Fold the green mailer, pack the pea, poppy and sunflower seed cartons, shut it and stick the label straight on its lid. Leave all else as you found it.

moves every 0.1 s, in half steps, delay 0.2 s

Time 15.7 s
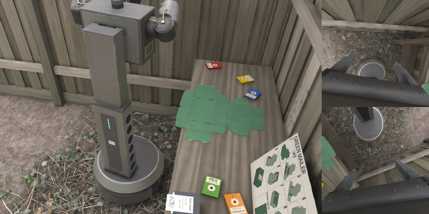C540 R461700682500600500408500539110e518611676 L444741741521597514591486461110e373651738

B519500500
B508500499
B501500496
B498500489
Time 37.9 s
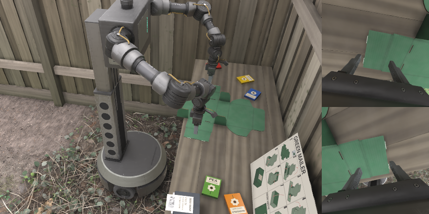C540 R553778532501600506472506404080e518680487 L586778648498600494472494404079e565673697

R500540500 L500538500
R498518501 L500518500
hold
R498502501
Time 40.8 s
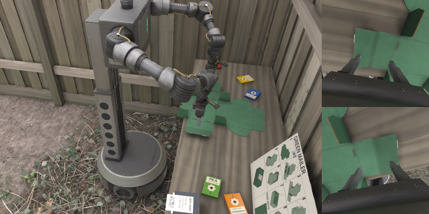C540 R556771542502600505472505404080e522678492 L584771638499600496472496404079e567670691

R489560458 L511562542
R492558476 L506558525
R499544488 L503546510
R500524497 L501524502
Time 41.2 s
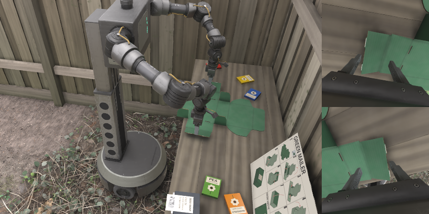C540 R553779533502600505472505404080e518682488 L586779646499600495472495404079e566675695

hold
hold
hold
hold
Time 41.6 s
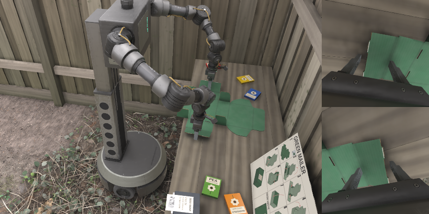C540 R553785532502600505472505404080e517686489 L586785647499600495472495404079e565679694

R502502513 L496502488
R508504527 L492504476
R508500531 L490500470
R508492527 L491492474
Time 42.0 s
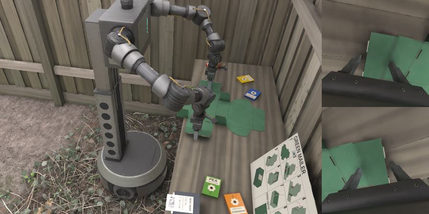C540 R553785533502600505472505404080e517686489 L586785646499600495472495404079e565679694

R507484522 L492484476
R509478528 L491480472
R510478533 L490480467
R509480536 L489480466
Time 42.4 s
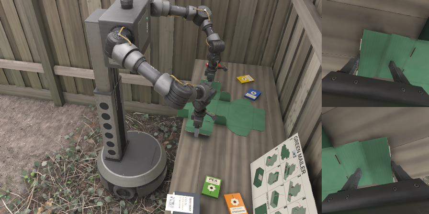C540 R555782537501600504472504404081e521685493 L584782642499600496472496404081e566678690

R510478533 L492478469
R511476534 L490476467
R512476539e522486526 L490478463
R511482542e524486529 L487480460
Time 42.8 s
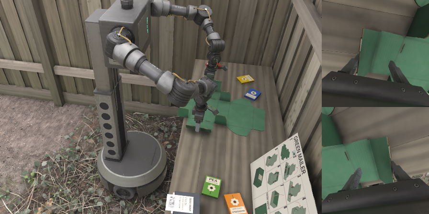C540 R556779543502600505472505404080e523684495 L583779636499600495472495404080e566677688

R511488542 L487488460e505490466
R510498537 L490498463
R504522515 L496524485
R498550494 L502550506
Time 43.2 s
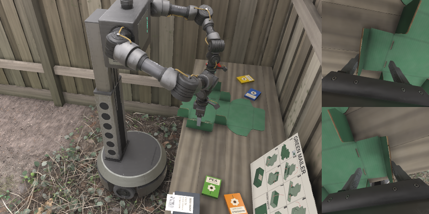C540 R558775551502600505472505404080e527681500 L581775629499600495472495404080e567675683

R496564488 L504564512
R502558499 L500558500
R504538512 L495540486
R506516521 L493516480
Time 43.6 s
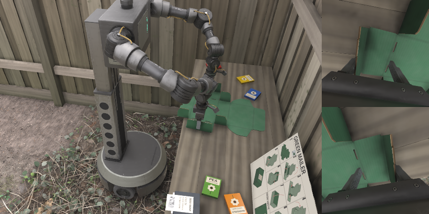C540 R558784551501600505472505404080e527686503 L581784629499600495472495404080e566679680

R505498524 L493498478
R505488524 L493490478
R507474522 L495476476
R509462526 L494462475492500503500
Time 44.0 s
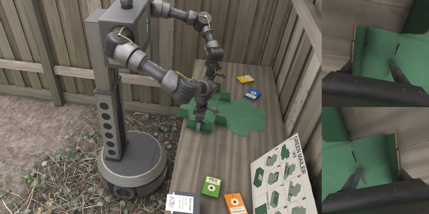C540 R559788551501600503472503404083e528689506 L580788628499600497472497404083e566683677

R509452528514498495506 L493452470485500504507
R508448534522498493500 L490448467478500507500
R512444539536500491500 L490446463467500510500
R512446543543500488500 L488446457458500511500
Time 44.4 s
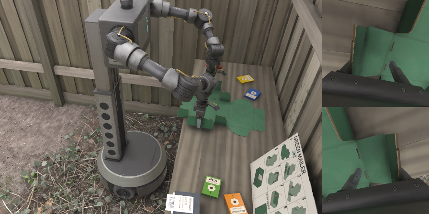C540 R559779553502600506472506404083e528685503 L580779626498600494473493404083e567678680

R513454548546500488500 L485454454454502512500
R511464544539500488500 L488464457461500512500
R514472545527500492510 L489474458473500508500
R512486543 L489486458485500504500
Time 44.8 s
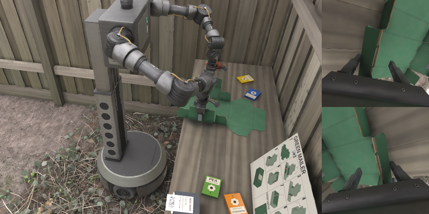C540 R561770561509595531474533409080e521684493 L578770618491595469474467409081e566677692

R510498537 L491498464496500501500
R509504528500500500489 L493504470500500500500
R505504516 L495504484503500500500
hold
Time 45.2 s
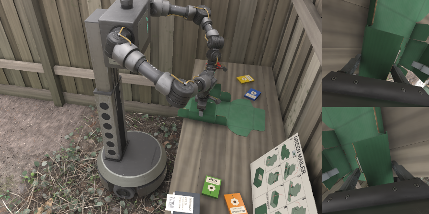C540 R563768568511593536474538411090e522686495 L576768611490592463474462411080e566678690

hold
hold
hold
hold
R492484463478500507500 L513486538520500493500e510460487
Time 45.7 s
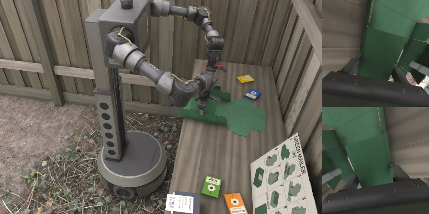C540 R564768569510593536474538411080e523686496 L575768611490593464474463411080e566678689

R482464429458500511500 L526468571539500488500e514432479
R481432424454504512500e537410520 L529436576543496488500
R480420443463512510507e533394518 L517420560538488491500
R477428470476530505500e525404516 L506426528526470498500
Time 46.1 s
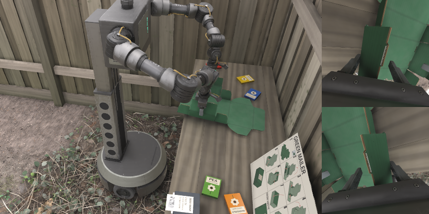C540 R561762559505598517472518406079e527676498 L579763621495598482473482405080e568668686

R472454489488548501514e511434504 L497450502515450504503
R467476502498564497500e503460500 L491474482505434506500
R464492509502570493507e501480502 L488490471500426507504
R468492514504574492500e502484503 L489490468499422506500
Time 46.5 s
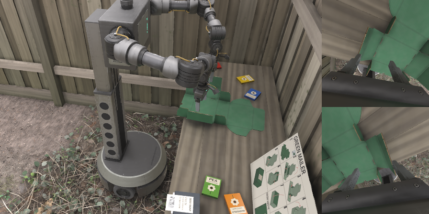C540 R557752556506600506451508413093e530663500 L579753623498600493496493400080e569661683

R464500515504574492506e507496512 L484500469499422508500
R465496516506576491500e513490520 L485504464497422510500e500516477
R462498519504576489500e522476536 L487512452494422512505
R458510527504576489500 L484528439491422514500
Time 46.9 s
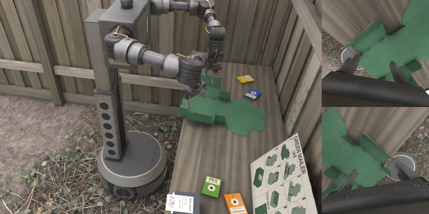C540 R550751558514599503416514447106e531660500 L577751617497600491547493412084e569663680

R454520535506574488500 L483540430488424517503
R450534543506572488500e542504603 L483550428488430517500
R451540542505566486500e544500625 L486552431488438514500
R464554532503552490500e532520606 L486562438490458510500
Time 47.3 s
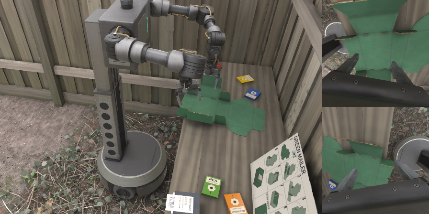C540 R542754564522597498403522495106e536660510 L574757605493598482585496448092e568671675

R476568521504532495500 L487570450494476505500
R489578508502516499500 L487578452
R496572498 L489572456500498500500
R499548496 L492550473
